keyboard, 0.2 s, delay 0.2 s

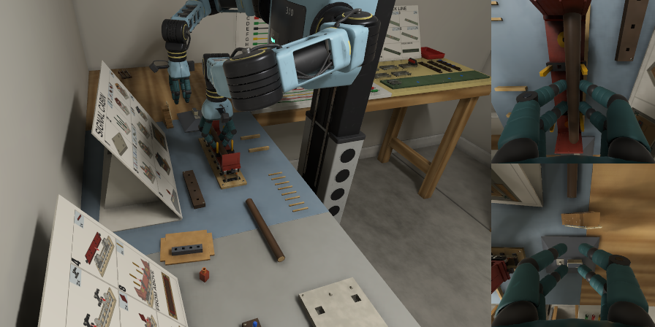R -204 488 1072, 1 100 0, -37 0 93, 15, tips 19 -16 131, 19 16 131, -19 15 131, -19 -16 131. L -61 514 842, 0 100 0, -95 0 -31, 13, tips 19 14 131, 19 -15 131, -19 -14 131, -19 15 130. Base. Camera 588, 3 58 82, 100 -4 0

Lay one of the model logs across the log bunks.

L> z9 thumb 0 5 0 index 0 -4 0 middle 0 -4 0 ring 0 5 0
